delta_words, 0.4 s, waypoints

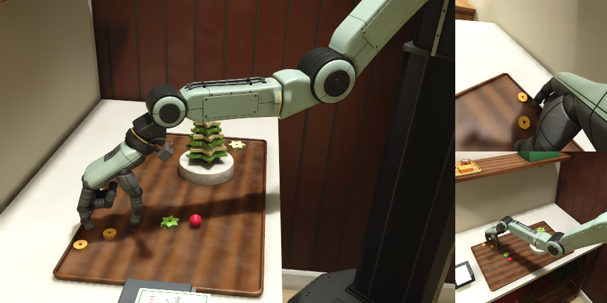R -216 579 769, 3 100 -8, -98 1 -21, 47, tips 20 10 149, 19 101 150, 8 52 89, -13 48 80. Base. Camera 624, 2 47 88, 100 -4 0

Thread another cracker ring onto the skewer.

R left 5 down 5 tipleft 1 close 1t500500500i500500500m500500500r500500500 B500500500
